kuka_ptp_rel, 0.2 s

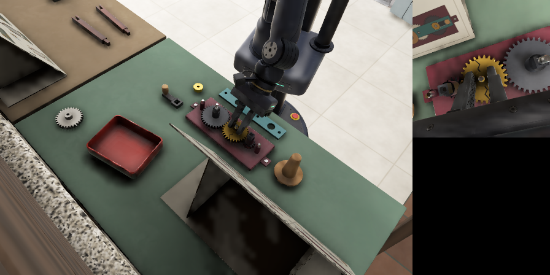R joints -16 25 110 -45 25 -108, 504 63 51, 51 -16 -85, -29 -96 0, 20. Torso joints 417. Base. Camera 1043 220 761, -53 -24 -81, -48 87 6

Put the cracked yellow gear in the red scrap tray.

PTP_REL {A1 -0.08, A2 -2.29, A3 -0.71, A4 4.11, A5 2.25, A6 -4.51}
GRIP(0.0)
